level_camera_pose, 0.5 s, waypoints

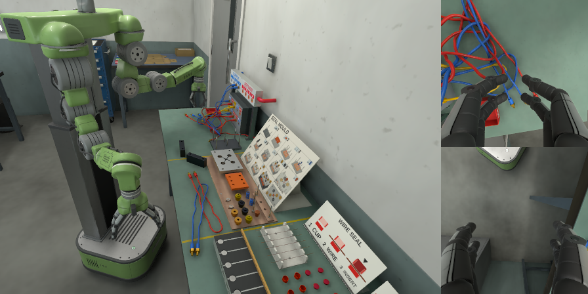R -245 703 595, 0 100 0, 93 0 36, 126, tips 18 -74 147, 18 74 147, -18 74 147, -18 -74 147. L -104 632 1529, 0 99 -12, -100 0 -5, 23, tips 18 19 147, 18 -19 147, -18 -20 146, -18 20 146. Base. Camera 756, 3 52 85, 100 -6 0
R439676399500600500593500536126t500500500i500500500m500500500r500500500 L474658632500599488400500495023t500500500i500500500m500500500r500500500 B500500500

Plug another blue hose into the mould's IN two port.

L465677651511598482416500446023m500499500
